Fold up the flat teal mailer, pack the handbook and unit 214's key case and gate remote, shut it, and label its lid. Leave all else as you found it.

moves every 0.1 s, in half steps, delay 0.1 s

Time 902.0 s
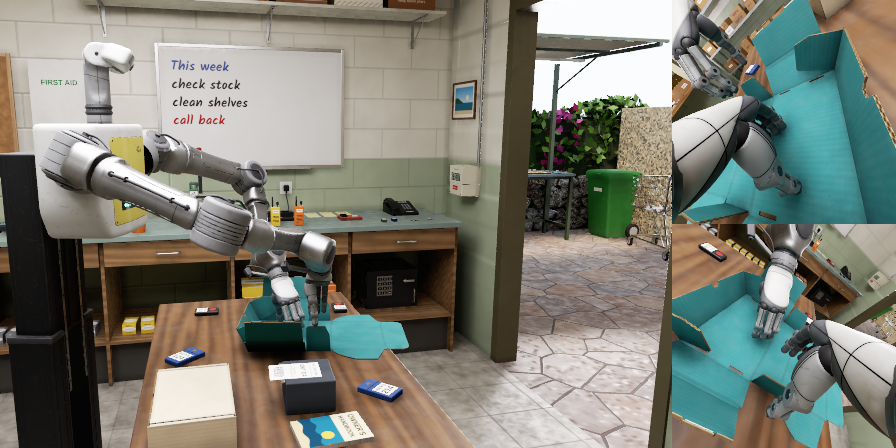C510 R485626615500600497499503600083t511502634i525599635m507602635r488602631e443547522 L462648652506600502452501588082t510499634i524400635m506402635r489400632e423542736

R500516500t502510500i500490500m500489500r500489500
R500516500t502510500i500489500m500489500r500489500
R500516500t501509500i500495500m500489500r500490500
R500516500t500502500i500495500m500495500r500495500
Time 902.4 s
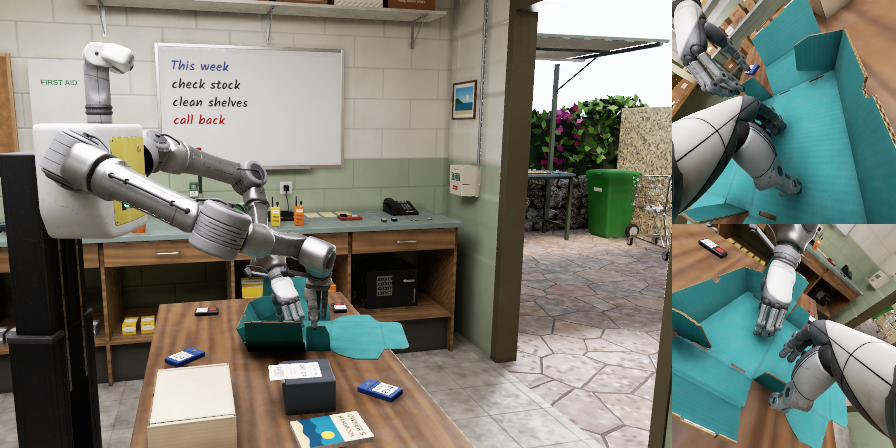C510 R485629615500600497499503600057t513515634i525587635m507588635r488588631e443549522 L462648652506600502452501588082t510499634i524400635m506402635r489400632e423542736

R500516500t500502500i500497500m500496500r500497500
R500514500t500504500i500496500
R500514502t500499500i500499500m500499500
R500516502t500501500i500499500r500499500
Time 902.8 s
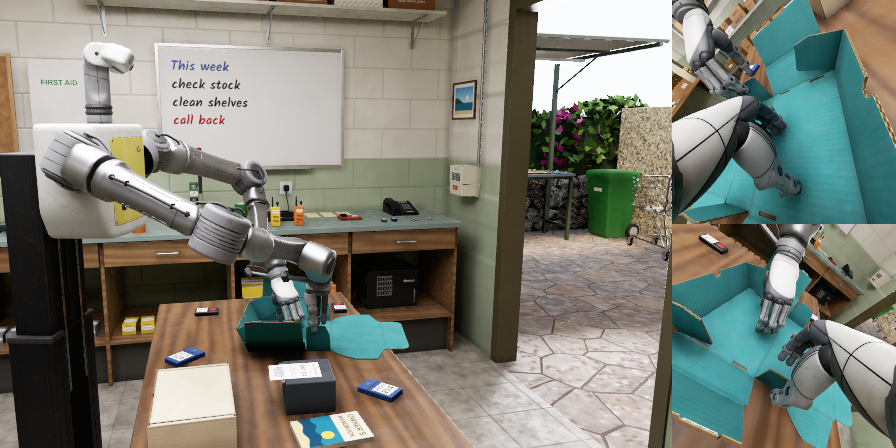C510 R485632614500600497499503600046t513519634i525581635m507581635r489583631e442551523 L462648652506600502452501588082t510499634i524400635m506402635r489400632e423542736

R500516500i500501500
R500516500
R500514500
hold
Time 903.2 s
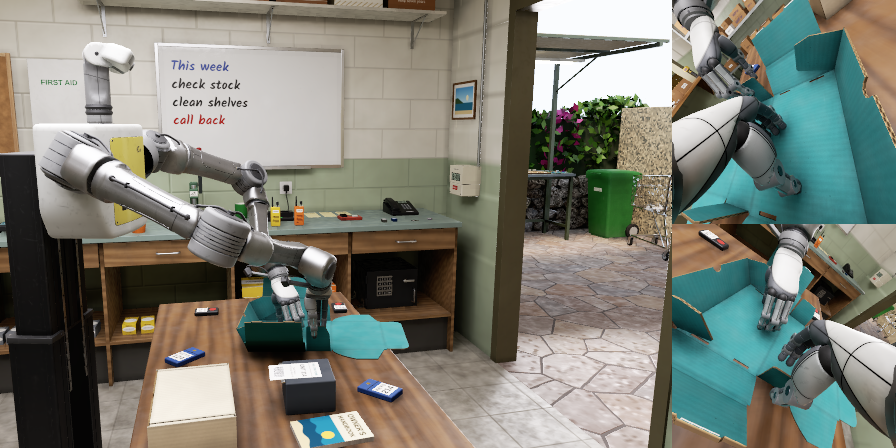C510 R485635615500600497499503600045t514520634i525581635m507581635r489582631e442553524 L462648652506600502452501588082t510499634i524400635m506402635r489400632e423542736

hold
hold
Rt500503500i500497500m500497500r500497500
Rt501505500i500495500m500495500r500495500
Ri500495500m500495500r500495500
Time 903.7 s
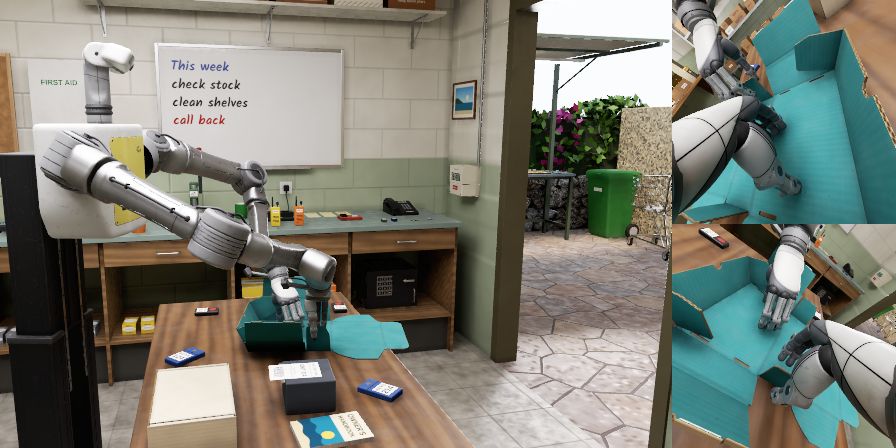C510 R485636614500600497499503600042t514521634i525580635m507580635r489580631e442553525 L462648652506600502452501588082t510499634i524400635m506402635r489400632e423542736

Rt501504500i500495500m500495500r500495500
Rt501504500i500495500m500495500r500495500
Ri500495500m500495500r500495500
Rt501504500i500495500m500495500r500495500
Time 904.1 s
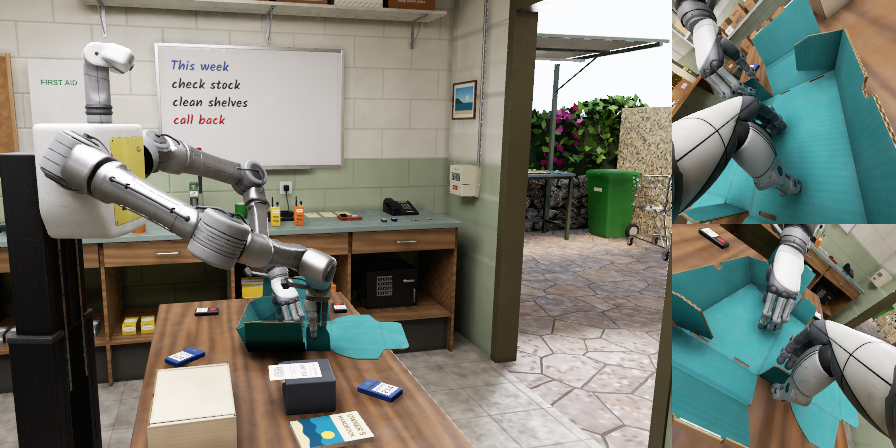C510 R485636614500600497499503600030t515527634i525573635m507573635r489574631e442553525 L462648652506600502452501588082t510499634i524400635m506402635r489400632e423542736

Rt501504500i500495500m500495500r500495500
Rt501504500i500495500m500495500r500495500
Rt501504500i500495500m500495500r500495500
Rt501504500i500495500m500495500r500495500
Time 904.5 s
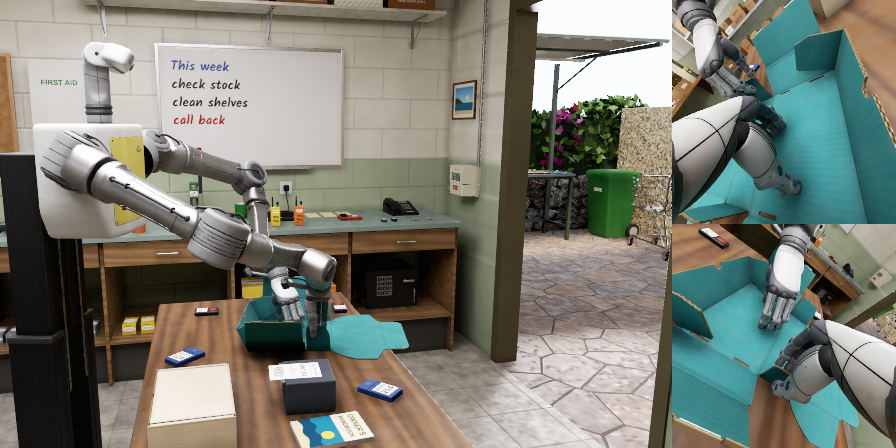C510 R485636614500600497499503600020t515531634i525567636m507567635r489567631e442553525 L462648652506600502452501588082t510499634i524400635m506402635r489400632e423542736

Rt501504500i500495500m500495500r500495500
Rt501504500i500494500m500495500r500495500
Rt501504500i500494500m500495500r500495500
Rt501504500i500494500m500495500r500495500
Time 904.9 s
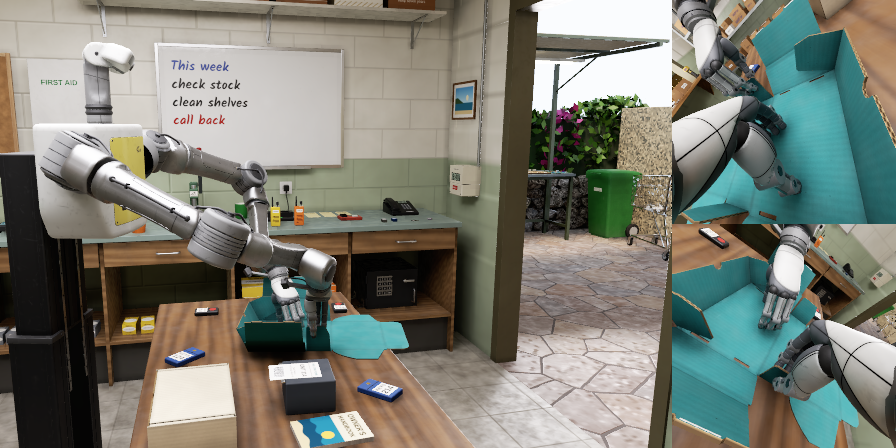C510 R485636614500600497499503600009t516536634i525561636m506561635r489561631e442553525 L462648652506600502452501588082t510499634i524400635m506402635r489400632e423542736

Rt501504500i500495500m500495500r500495500
Rt501504501
Rt500502500i500497499m500499500r500497500
Rt501510496i498493497m500498498r500495500
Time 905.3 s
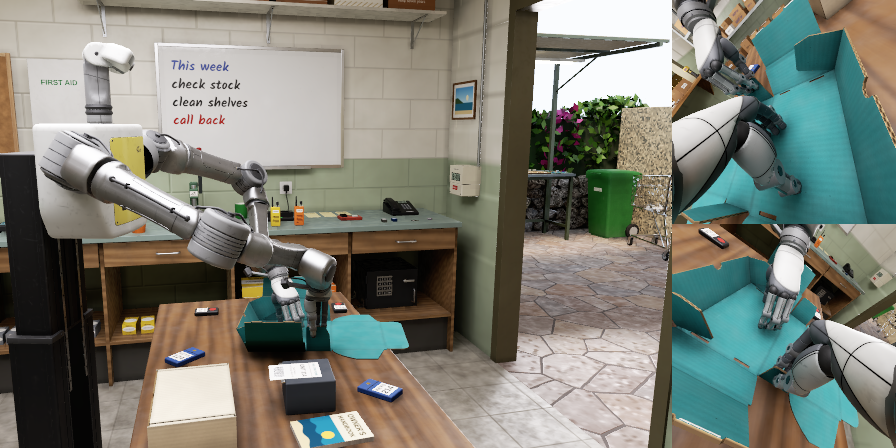C510 R485636615500600497499503600001t517539635i525556636m507556636r489556632e442553525 L462648652506600502452501588082t510499634i524400635m506402635r489400632e423542736

Rt502519492i497490495m500495497
R498500500500500498500t502523490i497488494m499494496r500496498
R490496500t502522491i498489495m499495497r500495497
R480492500500502496500t502522491i498488495r500494497
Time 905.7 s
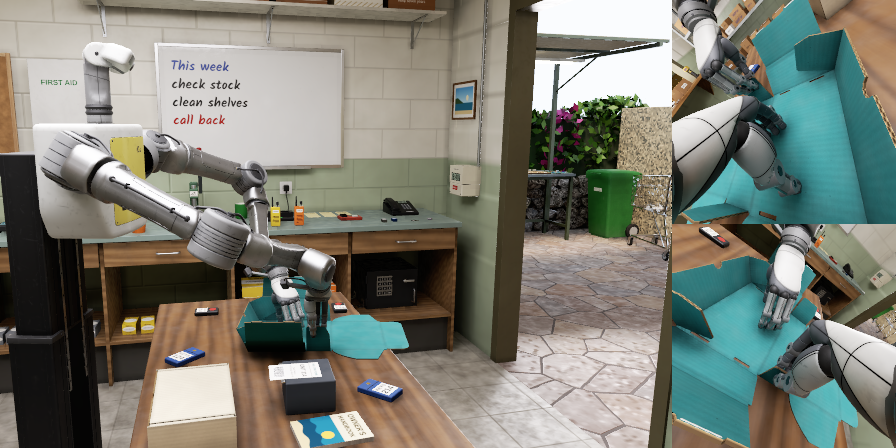C510 R485636614501600497499503600000t517540634i524554635m506555634r488554632e442553524 L462648652506600502452501588082t510499634i524400635m506402635r489400632e423542736

R472492500500502494500t502522491m500495498r500496498
R466494502500502494500t502522491
R462498502500504494500t502523491i497489496e490504480
R458500506500508496500t502523491r501498499
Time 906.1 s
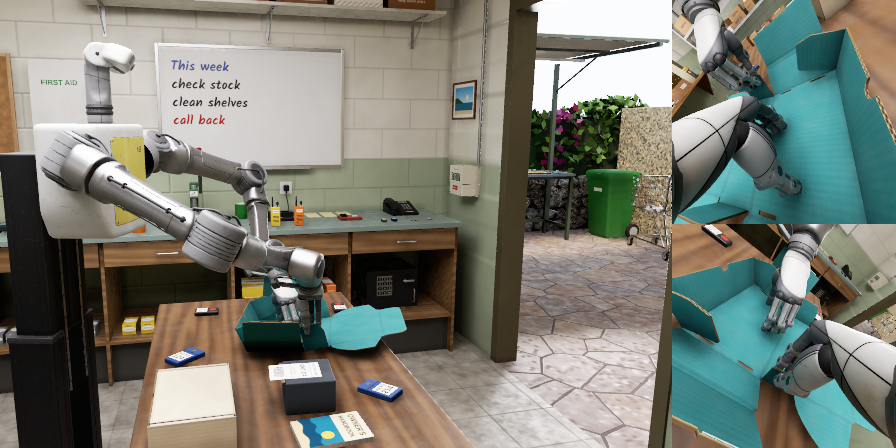C510 R481635614506600497500503600000t517540634i525554635m506554634r488553631e440553520 L462647652506600502453501588082t510500634i526401635m507402635r489400632e423542736

R456506508500512496500t502523491m500497499 Li499502501
R458512508500516498500t502523491i498489495 Lt501495500
R460518508500516502500t502523491
R464524508500516506500t502523491 Lt501494501
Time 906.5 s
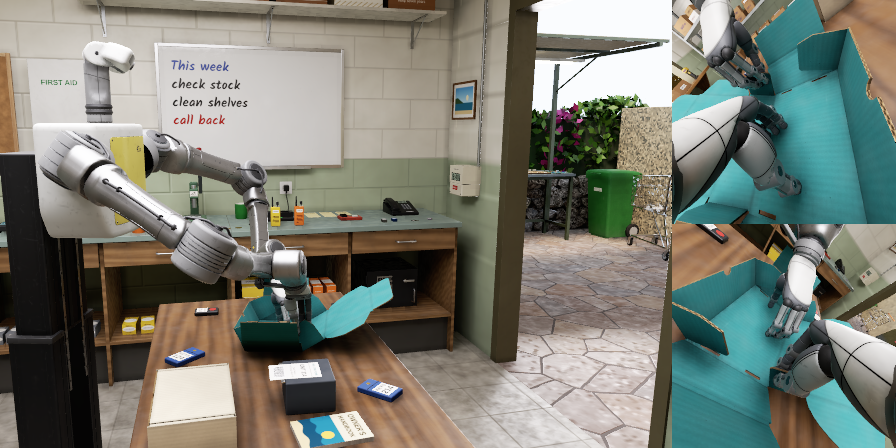C510 R474636616509600497509502600000t517540634i524553635m506555635r489555631e436558516 L462647652506600502453501588082t510500633i526401635m507402635r489400632e423542736

R468526506500516506500t502523491i498490496r500496498
R474528504502514504500t502523491 Lt500495501
R478530504502512504500t501522491
R482530504500512504500t501522491 Lt500494500m500501500
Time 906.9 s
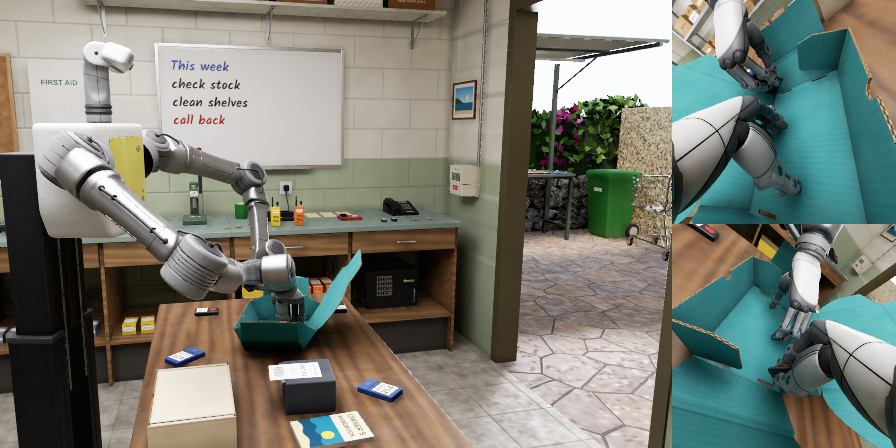C510 R468639617507600497518502598000t517541634i525554636m507555635r489556631e431566515 L462647652506600502453501588082t510499634i526401635m507402635r489400632e423542736

R486526502500510504500t501522491m500495498 Lt501493501i498503501
R490526500500506504500t501521492i497488495r500496498
R494530498t501521492 Lt500494501
R498534498t501521492m499495498
